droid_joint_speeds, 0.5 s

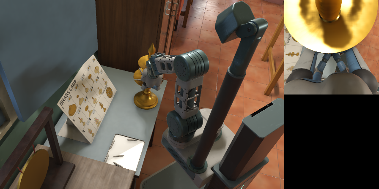R joints -87 91 1 135 15 18 157, 436 63 216, 40 -26 -88, -91 -25 -34, 15, tips 0 -17 157, 17 0 158, 0 16 156, -17 0 156. Torso joints 572. Base. Camera -376 748 1217, 55 -43 -72, -56 -83 7

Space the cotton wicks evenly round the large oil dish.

[-0.08, -0.13, -0.10, -0.06, 0.13, 0.23, -0.28, 0.90, 0.000, 0.000, 0.000, 0.000, 0.000, 0.000, 0.000, -0.005, -0.001, 0.004, 0.000, -0.001, 0.000, 0.000, 0.000, 0.000]
